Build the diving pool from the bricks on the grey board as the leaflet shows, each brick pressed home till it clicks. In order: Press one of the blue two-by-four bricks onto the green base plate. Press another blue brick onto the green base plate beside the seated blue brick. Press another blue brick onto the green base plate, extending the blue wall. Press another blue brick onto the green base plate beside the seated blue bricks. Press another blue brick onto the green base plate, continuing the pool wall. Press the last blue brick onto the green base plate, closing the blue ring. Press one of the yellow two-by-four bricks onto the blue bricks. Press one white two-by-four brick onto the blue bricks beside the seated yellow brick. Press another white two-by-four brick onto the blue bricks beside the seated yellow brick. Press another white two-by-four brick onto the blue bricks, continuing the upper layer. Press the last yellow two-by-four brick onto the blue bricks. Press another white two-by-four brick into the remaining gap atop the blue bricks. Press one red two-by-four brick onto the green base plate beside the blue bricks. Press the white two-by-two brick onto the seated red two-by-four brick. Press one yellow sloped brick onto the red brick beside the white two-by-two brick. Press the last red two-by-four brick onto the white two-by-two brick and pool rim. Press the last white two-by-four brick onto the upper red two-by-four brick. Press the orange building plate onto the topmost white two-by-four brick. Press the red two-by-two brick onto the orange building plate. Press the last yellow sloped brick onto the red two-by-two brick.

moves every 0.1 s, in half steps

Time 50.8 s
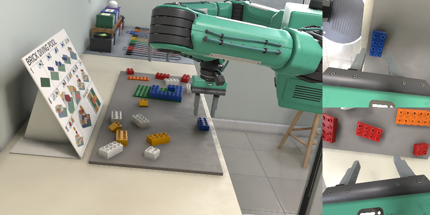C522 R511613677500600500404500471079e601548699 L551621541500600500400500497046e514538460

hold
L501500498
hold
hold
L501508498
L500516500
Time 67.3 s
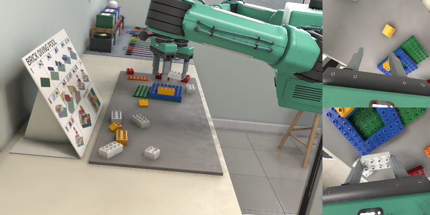C522 R529613625499600500418499557063e591549694 L511600567500600501447499585069e512532473

R509478441500568500500e462490477 L468508396498434499500
R509478441500566500500 L468512396500434500500e524502408
R509480441500566500500 L468514396500434500500e527504409
R511484441500568500500 L467514398500436500500e530508413
R511492441498568499500 L467520398500436500500e533514416
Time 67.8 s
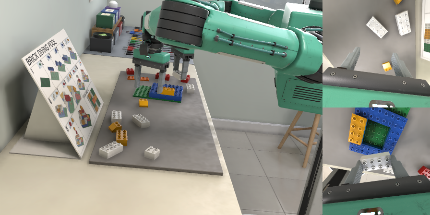C522 R532608609499600501467499594063e581546687 L501603539500600500407500538073e519533448

R510498443498564499500 L469520398500434500500e536518420
R508518453500554500500 L469522397498434499500e538518425
R506540468499540502500 L468524396498434499500e540518430
R503548484499522502500 L469526398500434500500e542518435
R502544495 L468526400499436502500e541518442
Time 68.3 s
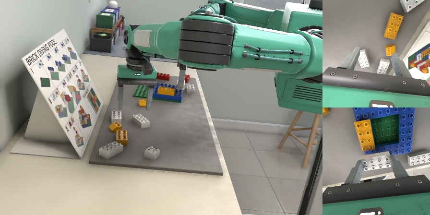C522 R533615598499600500509500600063e573549681 L492610510500600501403501476073e531537427

R504528500 L468526400499436502500e541516448
L468528400500436500500
L470528401498438499500
L471526408497440501500
L478522431499454502500
